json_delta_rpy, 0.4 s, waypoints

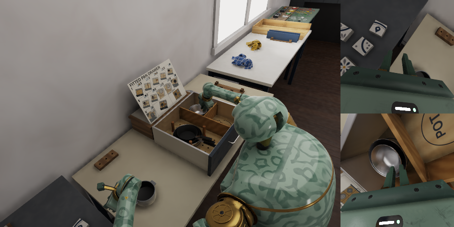R 603 -503 851, 27 -15 -95, -88 37 -31, 12. L 561 354 928, 58 27 -77, 40 -91 -1, 28. Base. Camera 16 509 1768, 52 -58 -63, -79 -61 -8

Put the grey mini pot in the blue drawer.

{"right": {"position": {"x": 10.2, "y": 22.3, "z": 35.6}, "rotation": {"roll": -9.2, "pitch": 6.8, "yaw": 21.1}, "grip": 0.47}, "left": {"position": {"x": 15.2, "y": -58.4, "z": -38.9}, "rotation": {"roll": -5.7, "pitch": 12.4, "yaw": 20.2}}}
